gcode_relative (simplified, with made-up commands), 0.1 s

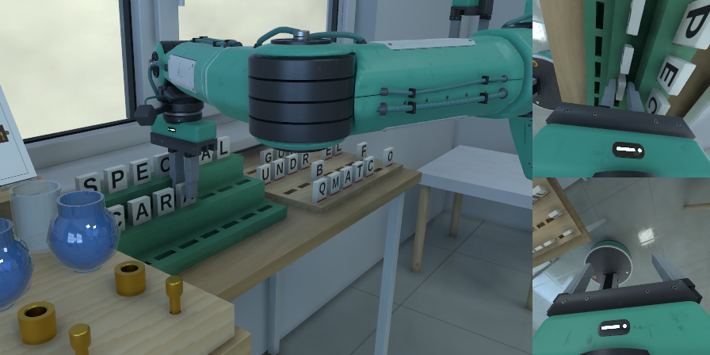R 468 -236 266, 0 0 -100, 0 -100 0, 110. L 475 571 60, 0 0 -100, 97 22 0, 21. Base. Camera -266 1002 369, 73 -60 -32, -63 -78 2

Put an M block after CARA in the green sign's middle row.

T2 G91 G1 X0.1 Y0.1 Z3.7 A0.0 B0.0 C0.0 S25.7
